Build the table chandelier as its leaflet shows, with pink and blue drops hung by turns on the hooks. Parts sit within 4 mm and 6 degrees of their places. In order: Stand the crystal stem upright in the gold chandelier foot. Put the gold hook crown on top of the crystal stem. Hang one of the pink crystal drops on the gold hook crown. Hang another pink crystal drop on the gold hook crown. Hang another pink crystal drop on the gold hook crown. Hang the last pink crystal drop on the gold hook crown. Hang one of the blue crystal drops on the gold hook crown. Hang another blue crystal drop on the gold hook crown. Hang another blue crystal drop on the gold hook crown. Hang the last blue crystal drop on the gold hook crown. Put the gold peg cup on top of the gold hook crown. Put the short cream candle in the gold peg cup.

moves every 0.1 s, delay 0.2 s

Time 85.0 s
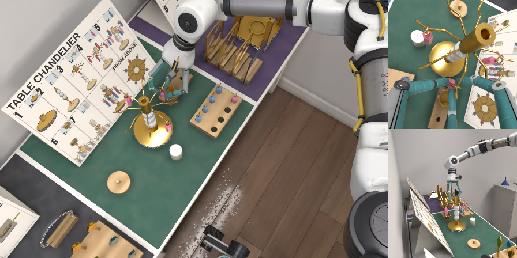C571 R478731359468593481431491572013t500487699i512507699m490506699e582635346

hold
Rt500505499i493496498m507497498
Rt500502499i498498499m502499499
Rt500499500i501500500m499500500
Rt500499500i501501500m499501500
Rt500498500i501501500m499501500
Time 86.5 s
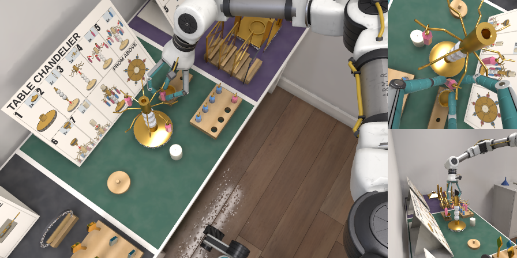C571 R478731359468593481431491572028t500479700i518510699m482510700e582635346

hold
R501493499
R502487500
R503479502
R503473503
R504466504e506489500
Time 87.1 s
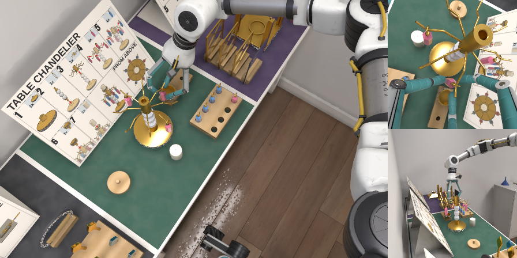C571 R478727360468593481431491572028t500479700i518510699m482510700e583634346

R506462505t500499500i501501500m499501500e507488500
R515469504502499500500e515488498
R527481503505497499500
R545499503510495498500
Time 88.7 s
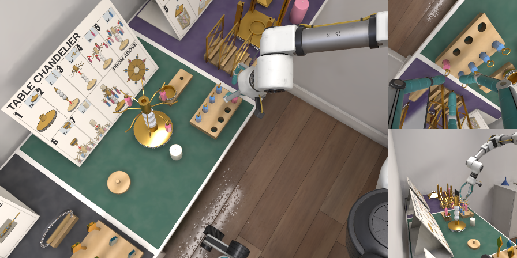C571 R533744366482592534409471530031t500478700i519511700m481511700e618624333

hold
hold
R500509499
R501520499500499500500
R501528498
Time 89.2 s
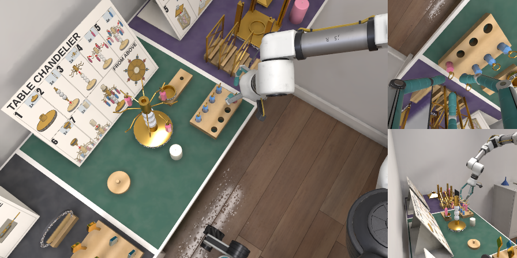C571 R533744366482592535409471530031t500478700i519511700m481511700e617624333

R501528498t500504500i497499500m503498500
R501522498t500506500i496498500m505497500
R500514498t500506500i496497500
R500507499t500506500i496497500m505497500
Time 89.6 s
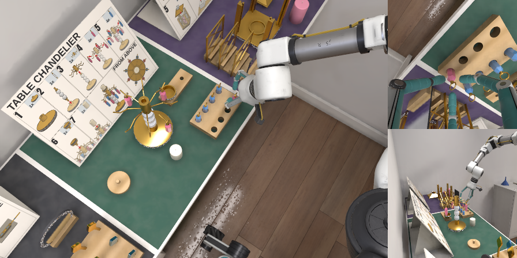C571 R533755366482592534409471529024t500482700i516510700m484509700e612627336

Rt500506500i496497500m505497500
Rt500506500i495498500m505497500
Rt500503498i496498498m504497498
R500500498t500507497i491495496m510493496
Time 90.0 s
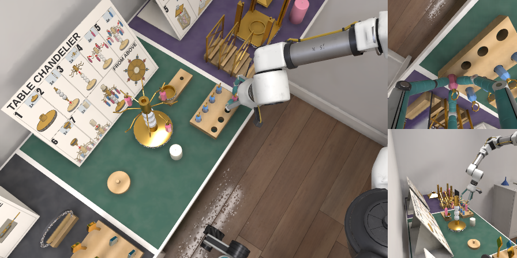C571 R533757367481592534409471529015t500488700i513507700m487508700e611628337

Rt500510495i487492494m515491493
Rt500508498i491494497m511494496
R501498498t500507498
R501492498
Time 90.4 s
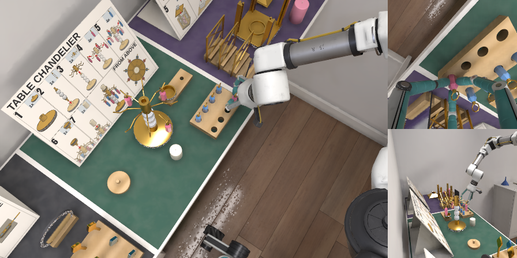C571 R533757367482592534409471529013t500489699i512507699m488507699e611628337

R500485498
R500474499
R499467497
R491466488499503500500
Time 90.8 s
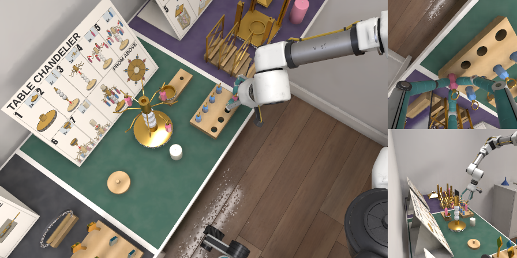C571 R533753366482592534409471529013t500489699i512507699m488507700e613627336

R482469477498506500500
R471474462497510500500
R463478452496514500500
R459481446496519500500
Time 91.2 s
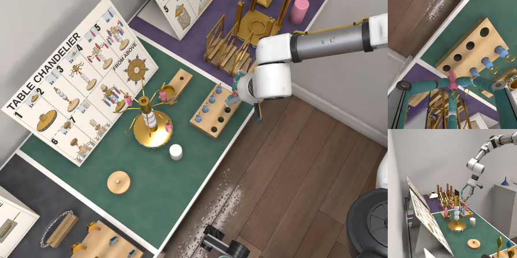C571 R528742360483593533411471535013t500489699i512507699m488507700e614625335

R458483445495523500500e447514523
R457484445494528500500
R456484446494531500500
R457486446495535499500t500508497i489493495m512494495
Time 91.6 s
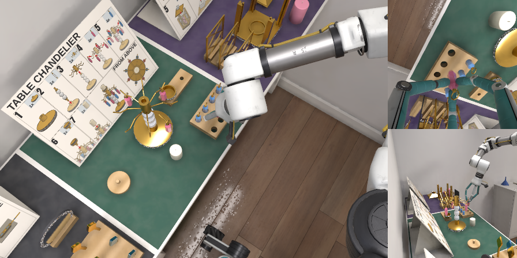C571 R513736340492595531424474560013t500489699i512507699m488507700e596631343

R457486448496536499500t500509497i488492495m514493495
R455486450497537499500t500510496i487491494m515492494
R452487454498537498500i487492495
R446487461499536498500e421514490
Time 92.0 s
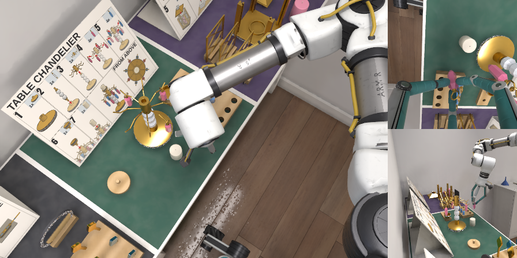C571 R500732324504596527452478585013t500489699i512507699m489507699e567638348

R439487470500534498500t500510497
R434488485501530498500
R433491500502526498500
R436494515502521498500t500506498i491494496m511495496
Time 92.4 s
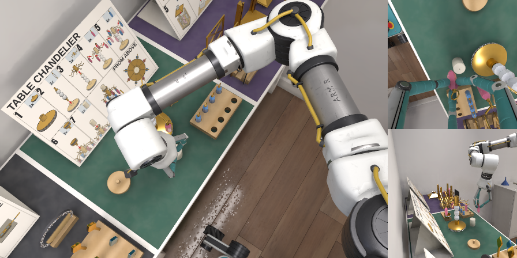C571 R480728311517596521492480598013t500489699i512507699m489507699e538642343

R442496524502516499500t500507498i490494496
R455499527502511500500t500508497i489493495m513494495
R470500525502507500500t500510497i487492495m514493494
R485500516502504501500i486492495m515492494
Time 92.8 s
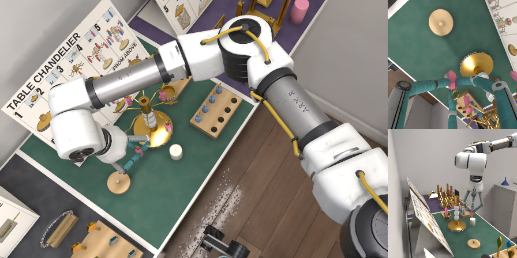C571 R458726316525595517517478596013t500489699i512507699m489507699e520643335

R494499508t500508498i488493496m512494496
R499499501t500506498i491494496m510495496
hold
Rt500507498
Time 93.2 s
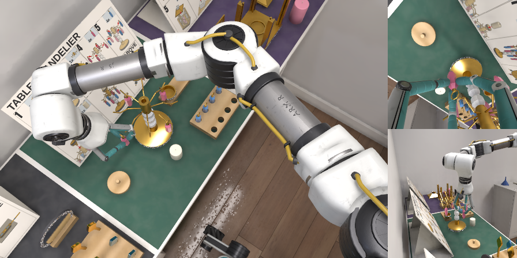C571 R452727322526595517522477595013t500489699i512507699m489507699e518642334

R501499499i490495497
R502498500501497500500
R504498502502495499500
R505498504
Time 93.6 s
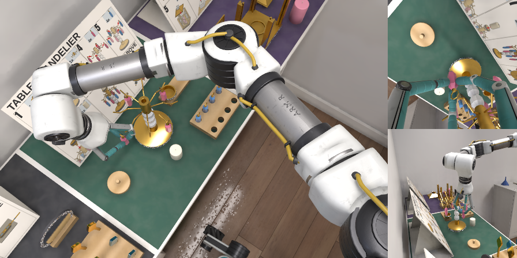C571 R452727322526595518522476595013t500489699i512507699m489507699e518642334

R506500506
R507503508
R507506509
R507507508
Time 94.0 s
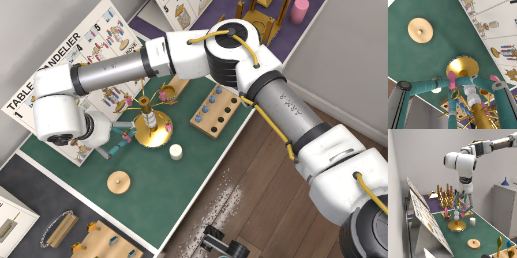C571 R454727325526594520517475595013t500489699i512507699m489507699e520642335

R506506506
R504505503
R502505501
hold
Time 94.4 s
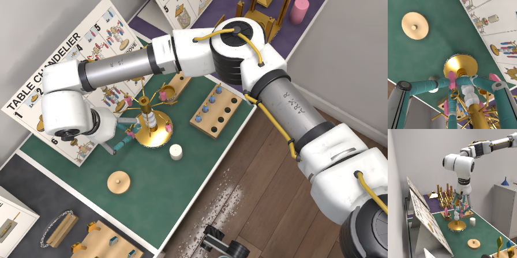C571 R456729328526594520517475595013t500489699i512507699m489507699e522643336

hold
hold
hold
Rt500504499i494497498m506497498
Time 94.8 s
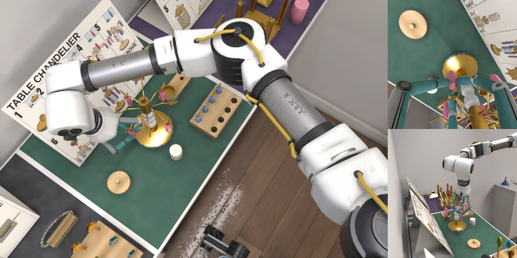C571 R457731328526594520517475595013t500489699i512507699m489507699e522643336

Rt500501500i499500500m501500500
Rt500499500i501500500m499500500
Rt500498500i501500500m499501500
Rt500498500i502501500m499501500
Rt500497500i502501500m498501500
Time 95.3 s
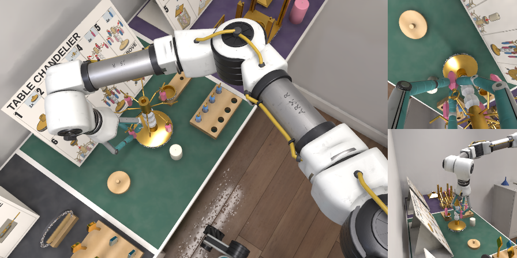C571 R457731328526594520517475595017t500487700i514508700m487508699e522643336

Rt500494500i504502500m496502500
Rt500494500
hold
Rm499500500
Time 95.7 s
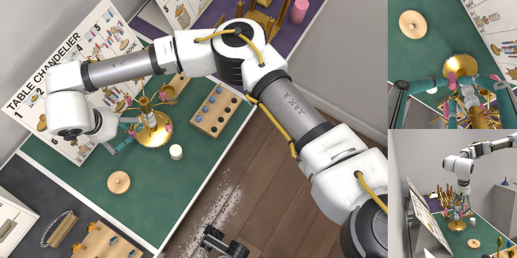C571 R457731328526594520517475595025t500482700i517510700m484510700e522643336

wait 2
R500494498
R500488497
R499479495
R498472494
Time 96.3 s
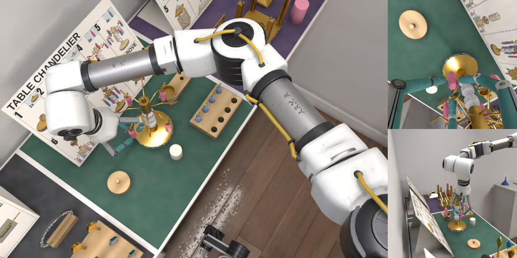C571 R457730328526594520517475595028t500480700i518510700m482510700e522643336

R497465493
R498461493t500499500m499500500
R509459498501502502500
R523461504502504504500
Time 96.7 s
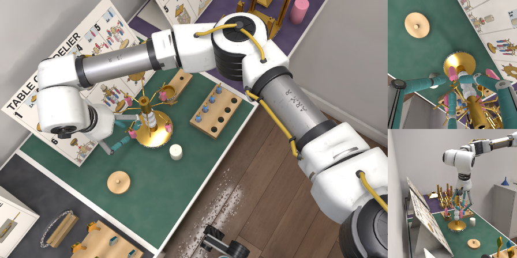C571 R456718326526595520517475595028t500479700i518510700m482510700e522638337

R542467513503507507500
R557475520505510510500
R566489525506514514500
R569503526507517518500
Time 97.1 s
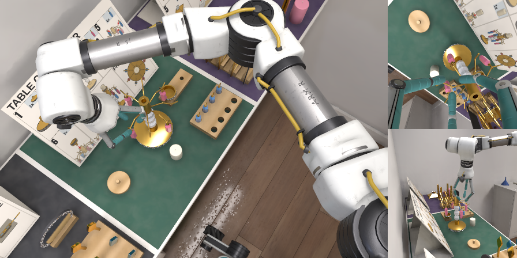C571 R465707329521595522524473593029t500479700i518510700m482510700e537632344

R566520525506520521500
R560532523506521522500
R552545520505521522500
R543554517504519521500
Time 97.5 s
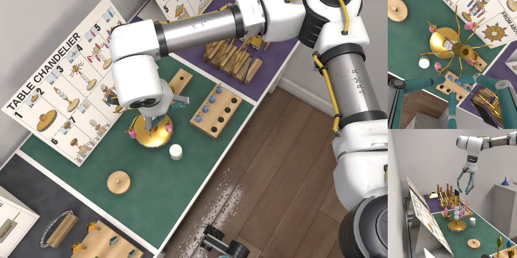C571 R488710340503596527550475583029t500479700i518510700m482510700e573632348

R534560514502515517500
R525561511501511514500
R516554508501508510500
R508543504501505507500
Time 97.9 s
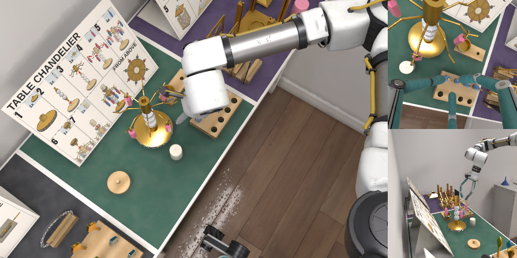C571 R501730346487594533572486568029t500479700i518510700m482510700e593634344

R504525501
hold
R500501499
R500499499
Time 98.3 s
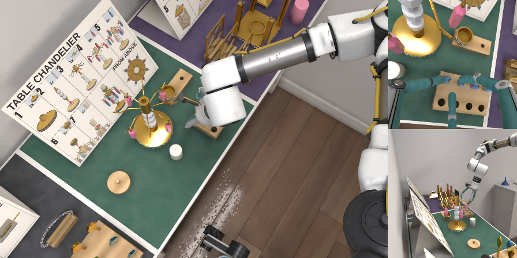C571 R504744349482592534577492564029t500479700i518510700m482510700e594636343

hold
hold
hold
R500509500
R499519501500501500500
